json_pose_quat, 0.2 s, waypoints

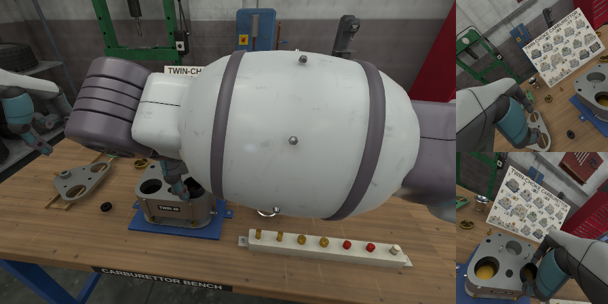R 694 -17 971, 4 -1 -100, 96 -28 4, 28, tips 22 25 153, 22 90 155, 9 56 78. L 703 281 1045, 1 0 -100, -100 2 -1, 23, tips 21 -28 153, 23 -88 154, 9 -54 93. Camera 385 -147 1284, 80 14 -59, 16 -99 -1
{"right": {"position": [0.694, -0.017, 0.971], "rotation": [0.017, 0.800, 0.599, 0.012], "gripper": 0.028, "thumb": [0.022, 0.025, 0.153], "index": [0.022, 0.090, 0.155], "middle": [0.009, 0.056, 0.078]}, "left": {"position": [0.703, 0.281, 1.045], "rotation": [0.004, -0.699, 0.716, -0.001], "gripper": 0.023, "thumb": [0.021, -0.028, 0.153], "index": [0.023, -0.088, 0.154], "middle": [0.009, -0.054, 0.093]}}

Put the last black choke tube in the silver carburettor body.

{"right": {"thumb": [0.022, 0.024, 0.153], "index": [0.022, 0.091, 0.155]}, "left": {"index": [0.022, -0.088, 0.154]}}
